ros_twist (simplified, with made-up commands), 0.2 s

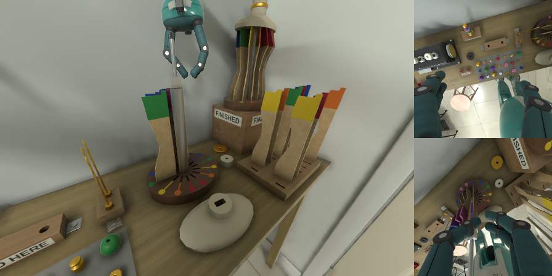R 555 -108 1048, -21 -3 -98, -29 -95 9, 6, tips 0 -12 145, 12 11 146, -12 11 146. L 340 323 1127, 1 -1 -100, 0 -100 1, 126, tips 0 75 145, 12 -74 147, -12 -74 147. Base. Head -19 27. Camera 194 -29 1055, 84 -29 -45, -32 -95 0

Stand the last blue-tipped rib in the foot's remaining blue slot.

right_twist: {linear: {x: -0.078, y: -0.196, z: 0.046}, angular: {x: 0.01, y: -0.02, z: 0.31}}
right_gripper: {position: 0.009}
right_thumb: {thumb_x: 0.000, thumb_y: -0.007, thumb_z: 0.006}
right_index: {index_x: 0.000, index_y: 0.000, index_z: 0.000}
right_middle: {middle_x: 0.000, middle_y: 0.000, middle_z: 0.000}
left_twist: {linear: {x: 0.000, y: 0.000, z: 0.000}, angular: {x: 0.00, y: 0.00, z: 0.00}}
left_gripper: {position: 0.126}
left_thumb: {thumb_x: 0.000, thumb_y: 0.000, thumb_z: 0.000}
left_index: {index_x: 0.000, index_y: 0.000, index_z: 0.000}
left_middle: {middle_x: 0.000, middle_y: 0.000, middle_z: 0.000}
cmd_vel: {linear: {x: 0.000, y: 0.000}, angular: {z: 0.00}}
head: {pan: 0.00, tilt: 0.00}
